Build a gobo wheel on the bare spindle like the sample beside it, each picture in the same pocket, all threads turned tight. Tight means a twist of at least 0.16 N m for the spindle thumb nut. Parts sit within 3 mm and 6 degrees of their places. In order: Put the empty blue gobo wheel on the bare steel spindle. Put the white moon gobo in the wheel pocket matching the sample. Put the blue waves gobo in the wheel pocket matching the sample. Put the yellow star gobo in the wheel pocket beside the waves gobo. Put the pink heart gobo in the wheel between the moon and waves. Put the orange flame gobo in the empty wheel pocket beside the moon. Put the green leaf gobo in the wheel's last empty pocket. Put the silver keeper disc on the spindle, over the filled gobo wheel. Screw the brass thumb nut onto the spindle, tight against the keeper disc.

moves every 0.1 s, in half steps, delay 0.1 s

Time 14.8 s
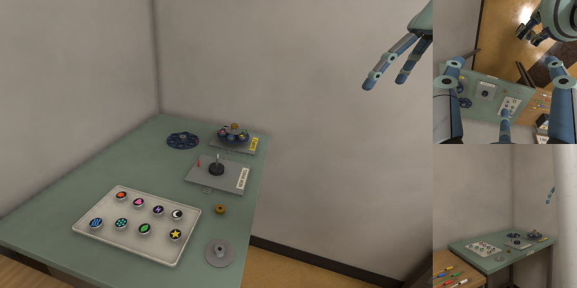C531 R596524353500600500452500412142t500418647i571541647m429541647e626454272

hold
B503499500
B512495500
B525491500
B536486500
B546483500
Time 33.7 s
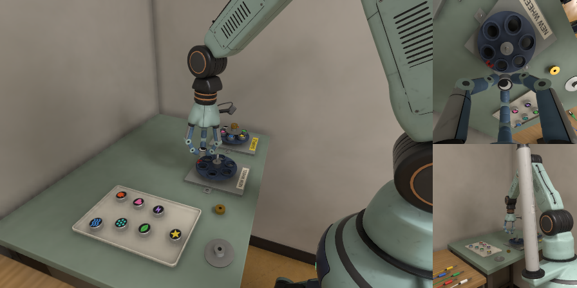C531 R498589393500600499515499401024t500481646i517510646m483510646e550471352

R517532558503440500500
R507530526503466500500
R502524509
R500518500501498499500
R501512499
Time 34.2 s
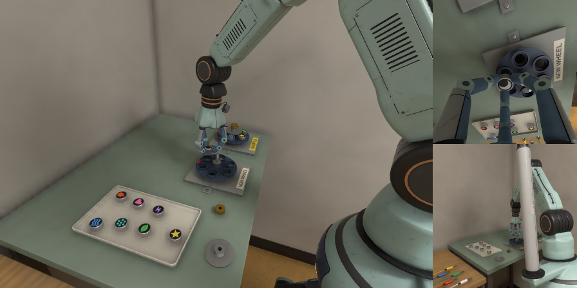C531 R501596401500600500542500409024t500481646i517510646m483510646e547475357

R500508500
R500504500
hold
hold
R500508500500502500500
R500516500500504500500
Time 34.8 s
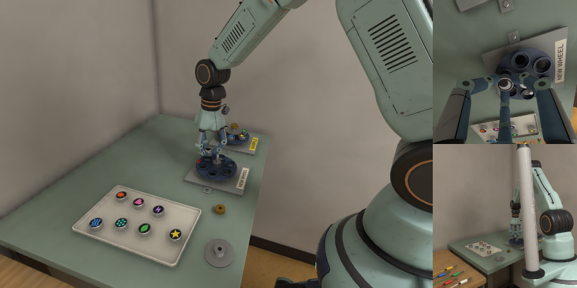C531 R501598401500600500542500409024t500481646i517510646m483510646e547475358

R500518500500504500500
R500516500
R501514501
R501510501
hold
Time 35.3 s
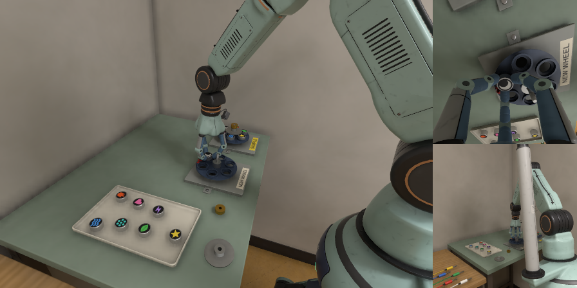C531 R501602401500600500540500408024t500481646i517510646m483510646e545477359

hold
hold
Rt500508497i489493494m511494495
Rt500503499i496497498m504498498
Rt500499500i501500500m499500500
R499496499t500497500i502502500m497502500
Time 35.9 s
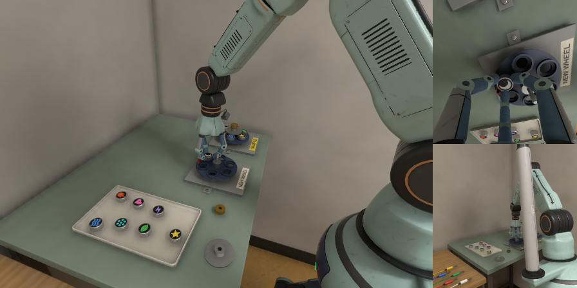C531 R501602401500600500540500408026t500480646i518510646m482511646e545477359

R499482499t500496500i503502500m497502500
R497468497500502500500
R487460485500508500500i502501500m498501500
R468460467500514500500t500498500i502501500
R445476442500520500500m498501500
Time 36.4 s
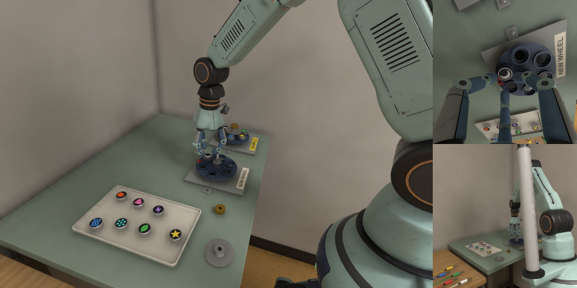C531 R498594398500600500535500406033t500475646i521512646m479512646e547474355

R423492421500524500500
R414500411500524500500
R413500409499524501500
R413500406499524501500
R413500406499524501500
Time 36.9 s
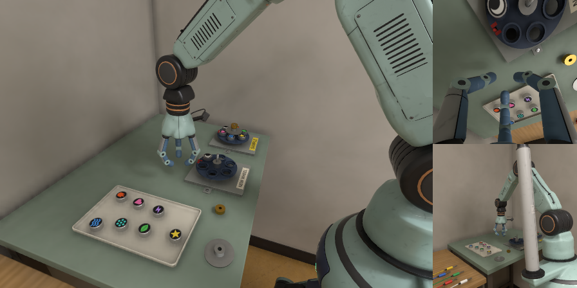C531 R475593374500600501513501401036t500474646i522513646m477513646e537477346

R411500408499524501500
R411502408499524501500
R413506409499524501500
R411512408499526501500
R415522412499526501500
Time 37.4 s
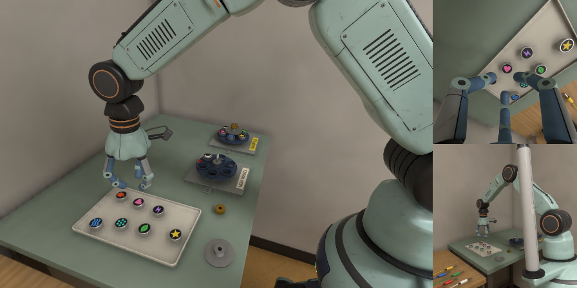C531 R451594349500600500490501401036t500474646i522513646m477513646e524486336

R422530417499524501500
R441534437499520501500
R464532463499516501500
R484526482
R496518496
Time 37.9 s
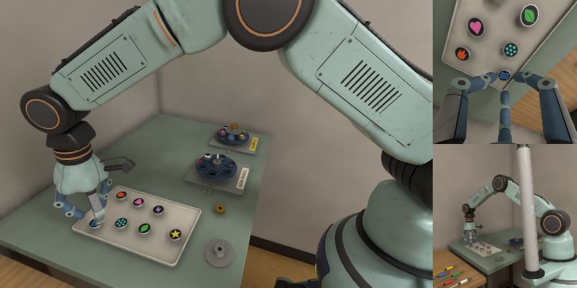C531 R437602335500600500474500404036t500474646i522513646m477513646e514499330

R500510500
R501506501
hold
hold
hold
R498508504500502500500
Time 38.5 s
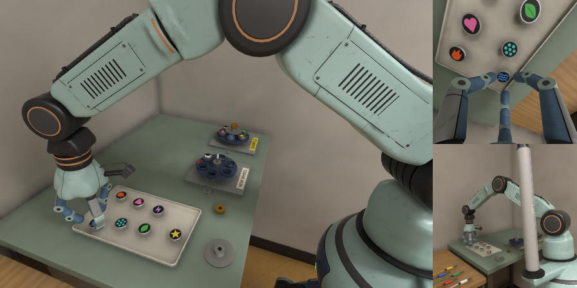C531 R437603335500600500474500404036t500474646i522513646m477513646e513499330

R498516504
R498522504500502500500
R500524503
R499520501
R500514500
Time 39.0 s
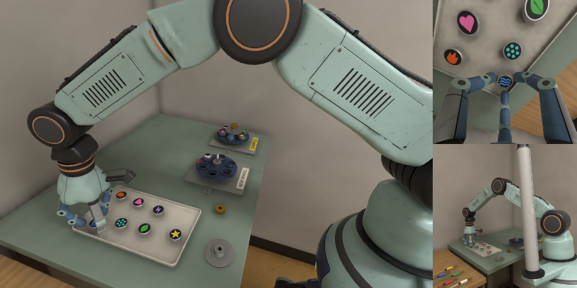C531 R437609336500600500472500404036t500474646i522513646m477513646e512502330

hold
R500502500
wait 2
Rt500504500i496498500m503498500
R500502500
Rt500504500
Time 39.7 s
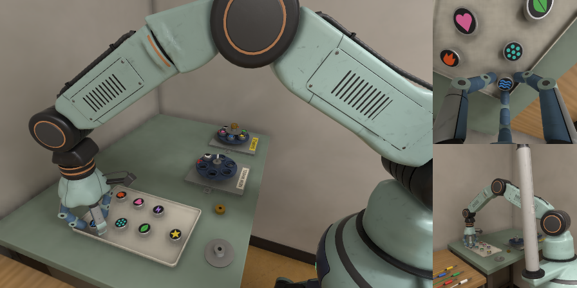C531 R437610336500600500472500404033t500476646i521512646m478513646e511503330

Rt500504500i496498500m503498500
Rt500504500i496498500
Rt500502500i496497500m503498500
Rt500502499i497498498m502499499
R500498500t500506497i492495495m508495496
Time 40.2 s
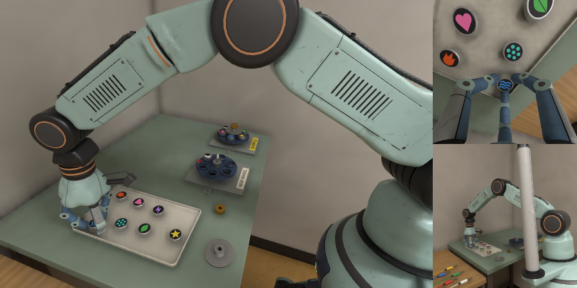C531 R437610336500600500472500404026t500479647i518511647m481511646e511503330

R500484500t500511495i487492492m513493493
R501464501500506500500t500512495i486491493m514492493
R514444509500534500500t500511495
R532436520500566500500
R553452535500590500500
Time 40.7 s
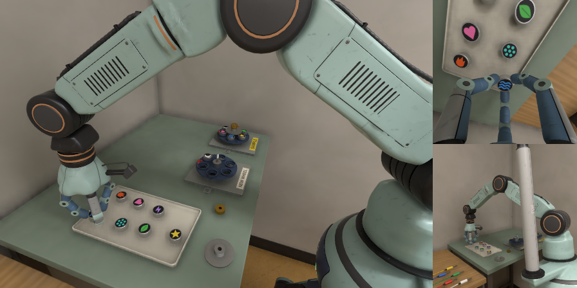C531 R440599338499600500449500414024t500481646i517510646m482510645e516495331

R570476548499604499500
R579492555499610499500
R581498557499612499500
R582500555499612499500
R582500555500610497500
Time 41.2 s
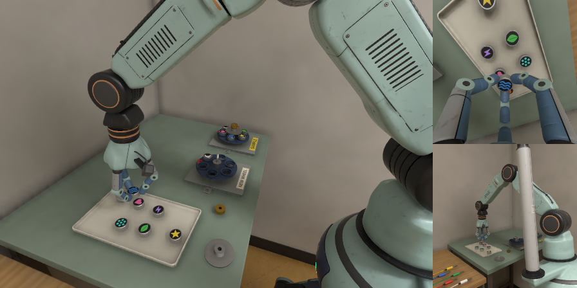C531 R461596352499600500400499498024t500481646i517510646m482510645e529481338

R582500555501610499500
R582500555500610500500
R582498555499610499500
R583500557499612499500
R582500555501612499500
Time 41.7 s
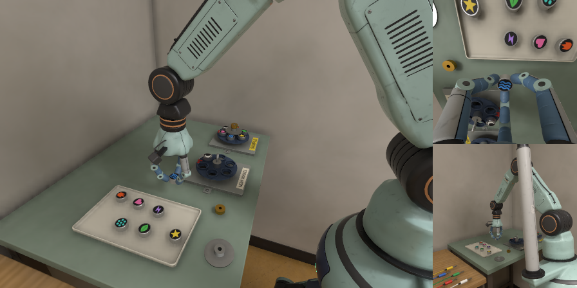C531 R483596367499600500447500585024t500481646i517510646m482510645e541473343

R582500555501612499500
R578502554499610499500
R572504550499606499500
R555502537501592499500
R534500523501572499500
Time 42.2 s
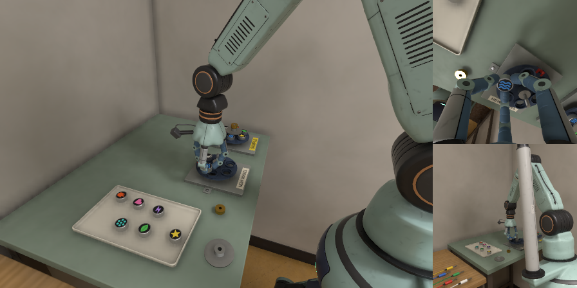C531 R503597380500600500542500591024t500481646i517510646m482510645e550469347

R515500511500540500500
R504504504500514500500
R500504500
hold
hold
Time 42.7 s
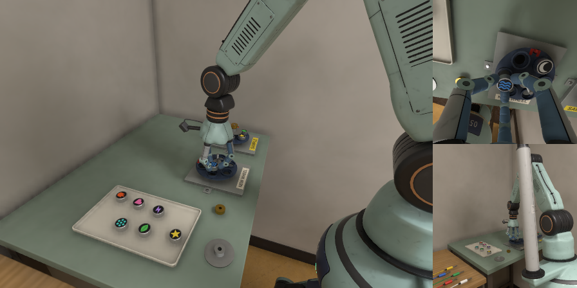C531 R505597382500600500558500582024t500481646i517510646m482510645e551468348

R500500500
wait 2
R497508500
R496516501
R497518500
R499516499500498500500
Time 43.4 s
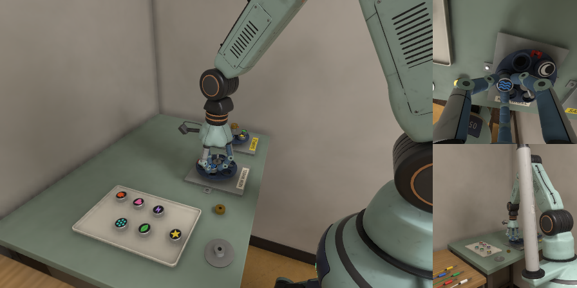C531 R505600382500600500557500582024t500481646i517510646m482510645e549470349

R500512500
R500508500
R500504500
R500502500
hold
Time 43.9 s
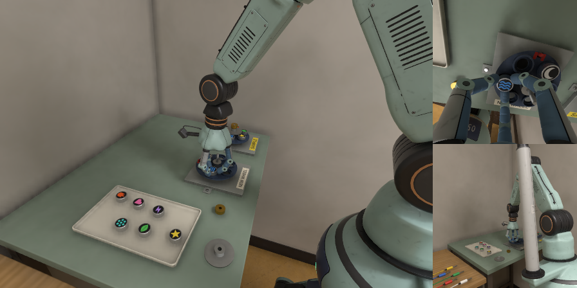C531 R505602382500600500557500582024t500481646i517510646m482510645e548471350

hold
Rt500508497i489494495m509494496
R500498500t500503499i496498499m503498499
Rt500499500i501500500m499501500
R500498500t500497500i503501500m498502500
R499490499t500496500i503502500m497502500
R497482494500496500500
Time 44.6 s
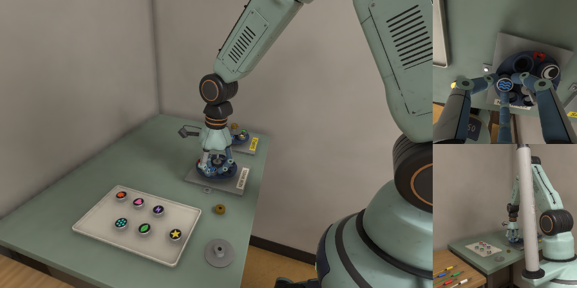C531 R505601382500600500557500582029t500478646i519511646m480512646e548470350

R490486474500480500500i502502500m499500500
R480496448500462500500t500498500i502501500m499500500
R468500413500450500500
R458502387500444500500i502500500
R453502373500440500500t500499500i501500500m499501501
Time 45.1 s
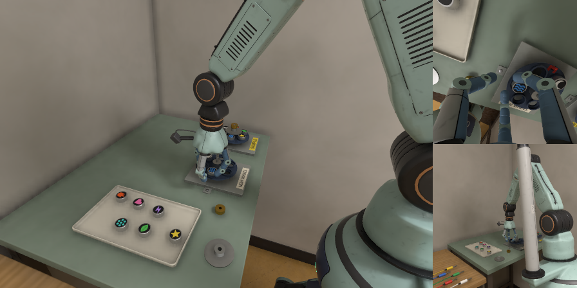C531 R499599367500600500530500595034t500475646i522513646m478512646e547469342

R451504371500440500500
R453508376497442500500
R456512386497444500500
R468514411499450501500
R480514442499462501500
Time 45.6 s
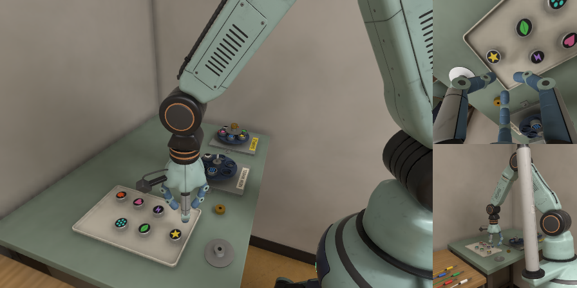C531 R487601335500600501476499597036t500474646i522513646m477513647e540471330

R490510474499478501500
R496508493
hold
hold
R500502500
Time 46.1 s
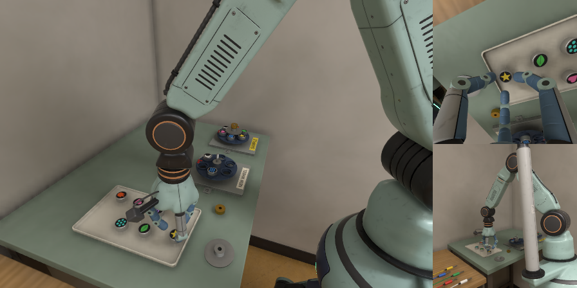C531 R485603330500600500463500593036t500474646i522513646m477513647e538472329

hold
hold
hold
R500506503
R500516503
R499522501
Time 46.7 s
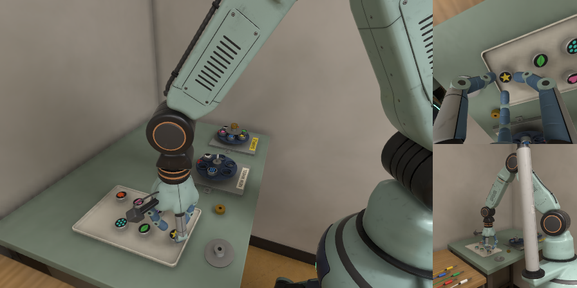C531 R485605330499600500463500593036t500474646i522513646m477513647e537473329

R499524501
R499518501
R500514500
hold
hold
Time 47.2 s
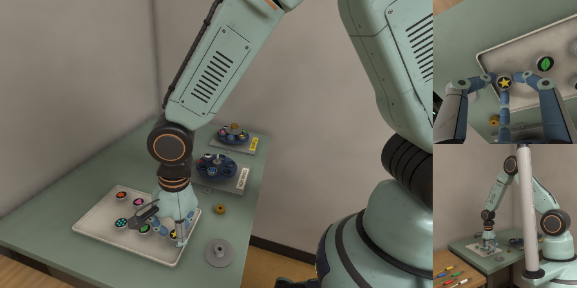C531 R485610330500600500463500593036t500474646i522513646m477513647e534475329

hold
R500502500t500504500i496498500m505497500
hold
Rt500504500i496498500m505497500
Rt500504500i496498500m505497500
Rt500504500i496497500m505497500
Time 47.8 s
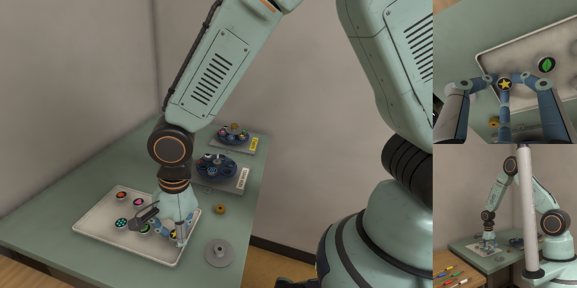C531 R485610330499600500463500593027t500478647i519511647m482511647e534475329

Rt500502499i497498498m503498498
Rt500506497i492495496m509495495
R500498500t500510495i486492492m514492491
R503484503500502500500t500512495i485492493m515491492
R509466513
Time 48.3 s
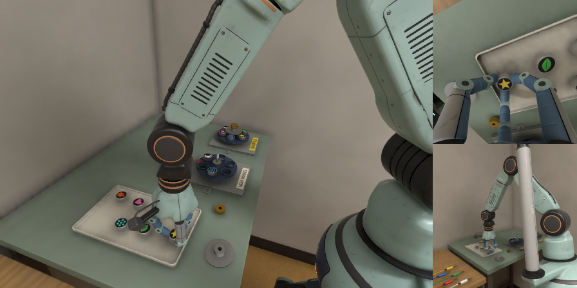C531 R485608330499600500463500593024t500479646i518510646m484510646e535474329

R525444542499504499500i486492493
R540434571499508499500
R558452601500510500500
R569478618501508499500
R571494624501508499500
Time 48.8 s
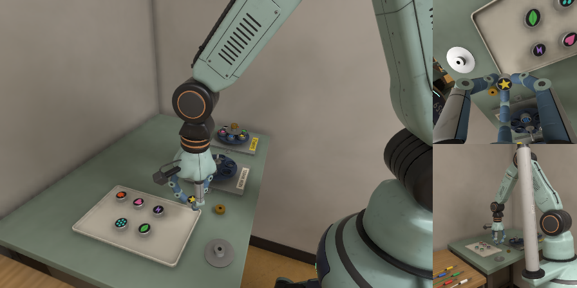C531 R497596351499600499469500595024t500479646i517510646m484510646e549466336

R571500624501508499500
R572504621501508499500
R568506614501510499500
R549504585501508499500
R533502554503506497500
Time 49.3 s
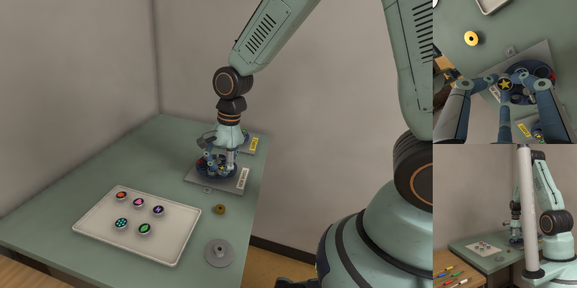C531 R514596381499600499477501597024t500479646i517510646m484510646e556465347

R514502525
R504504507
hold
R500502500
R500502500
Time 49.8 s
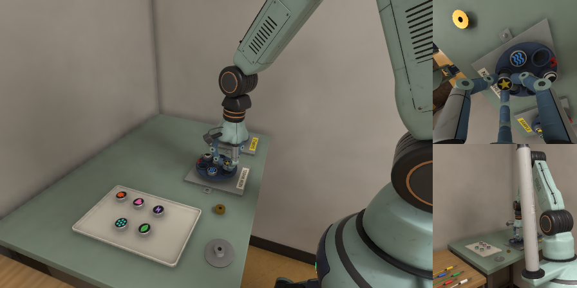C531 R516597384500600500478500598024t500479646i517510646m484510646e556466348

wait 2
Rt500511495m513491493
hold
R499508501500502500500
R499514501500504500500
R499516501500504500500
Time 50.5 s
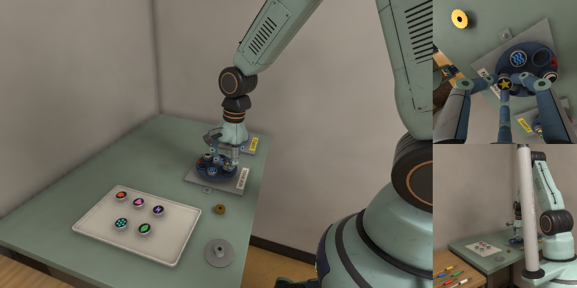C531 R516598384500600500479500598024t500479646i517510646m484509646e555467349

R500516500
R500514500
R500510500
hold
hold
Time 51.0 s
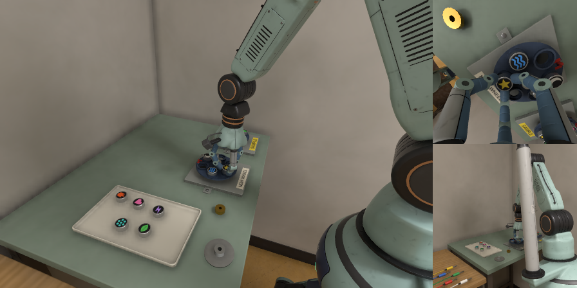C531 R516602384500600500481500598024t500479646i517510646m484509646e553468350

hold
Rt500506498i493496497m507496497
R500498500t500499500i499500500m501500500
Rt500498500i502501500m498501500
R500498500t500496500i503502500m496502500
R496486498500498500500i503502500
R488474492500494500500i502501500
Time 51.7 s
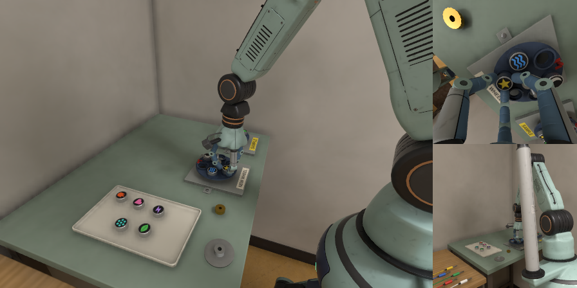C531 R516600384500600500480500598031t500475646i520511646m480511646e554468350

R463478480500484500500i502501500m497502500
R438488467500474500500
R413496454500470500500t500499500
R395498446499470501500i501501500
R390500440499468501500
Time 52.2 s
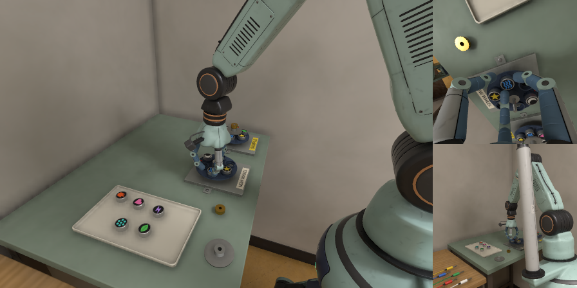C531 R497597374500600500459500591036t500474646i522513646m477513646e547470345

R391502442499468501500
R388504442499468501500
R391508442499468501500
R394512442501468501500
R402518448501468501500
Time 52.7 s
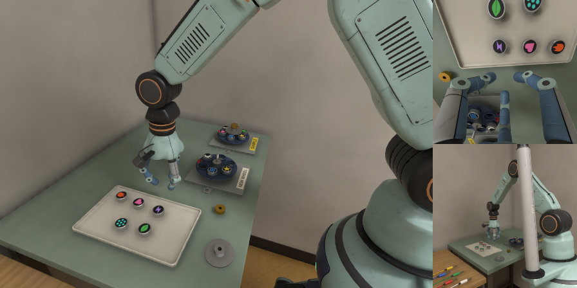C531 R468599359501600501433500574036t500474646i523513646m477513646e531480340

R428520462499474501500
R454520476499480501500
R478514490500488503500
R494510497
R500506500
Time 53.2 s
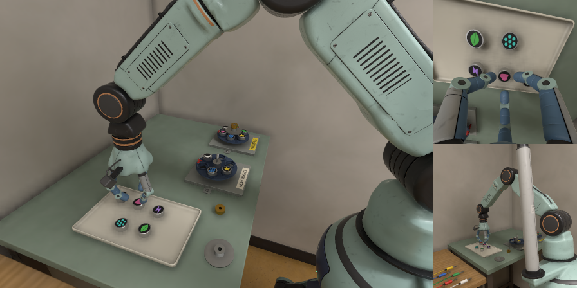C531 R456603353500600501422500563036t500474646i523513646m477513646e524487338

R500506500
hold
hold
hold
R501506501500498500500
R501514501
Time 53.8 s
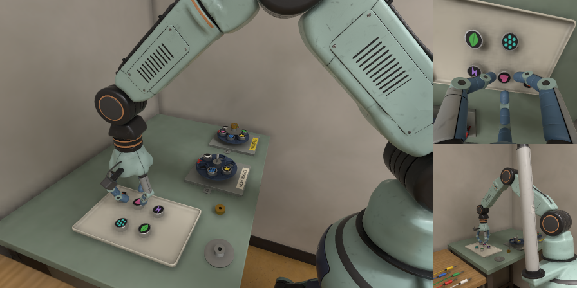C531 R456604353500600500422499563036t500474646i523513646m477513646e523488338

R501522501500498500500
R501522501500498500500
R500518500
R500514500
hold
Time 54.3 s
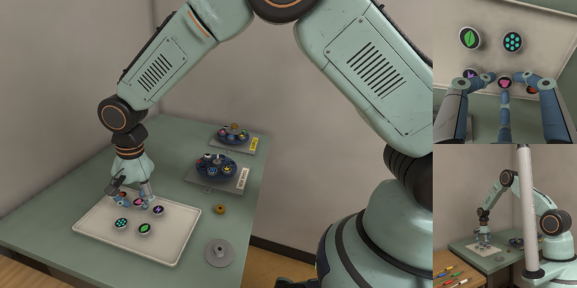C531 R456609353500600500421500562036t500474646i523513646m477513646e521490339

hold
hold
R500500500t500505500i496498500m504498500
R500502500
Ri496498500m504498500
Rt500505500i496497500m504498500
